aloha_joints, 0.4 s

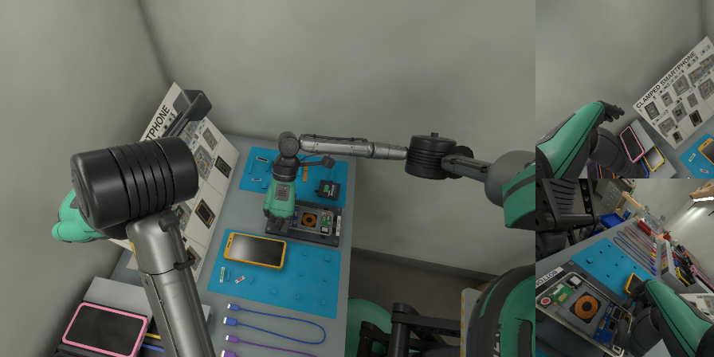R joints 37 40 -33 81 86 -89 -81, 462 -216 878, 0 0 -100, -18 98 0, 11, tips 18 29 107, 18 66 108, 7 44 71, -10 41 61, -22 40 56. L joints 90 9 -46 70 39 -103 39, 603 40 1253, 0 0 -100, -100 0 0, 96, tips 15 12 123, 21 -106 124, 4 -106 125, -13 -107 122, -28 -104 102. Torso joints 322. Base. Camera 377 127 1617, 20 -51 -84, -94 -35 -1
[1.570, 0.151, -0.796, 1.221, 0.684, -1.796, 0.678, 1.00, 0.015, 0.012, 0.123, 0.021, -0.106, 0.124, 0.004, -0.106, 0.125, -0.013, -0.107, 0.122, -0.028, -0.104, 0.102, 0.651, 0.706, -0.582, 1.416, 1.506, -1.553, -1.414, 0.11, 0.018, 0.029, 0.107, 0.018, 0.066, 0.108, 0.007, 0.044, 0.071, -0.010, 0.041, 0.061, -0.022, 0.040, 0.056, 0.322, 0.000, 0.000, 0.000]

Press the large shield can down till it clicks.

[1.570, 0.151, -0.796, 1.221, 0.684, -1.796, 0.678, 1.00, 0.015, 0.012, 0.123, 0.021, -0.106, 0.124, 0.004, -0.106, 0.125, -0.013, -0.107, 0.122, -0.028, -0.104, 0.102, 0.622, 0.702, -0.562, 1.420, 1.541, -1.542, -1.428, 0.11, 0.018, 0.028, 0.106, 0.018, 0.066, 0.109, 0.007, 0.044, 0.074, -0.010, 0.041, 0.064, -0.022, 0.040, 0.058, 0.322, 0.000, 0.000, 0.000]
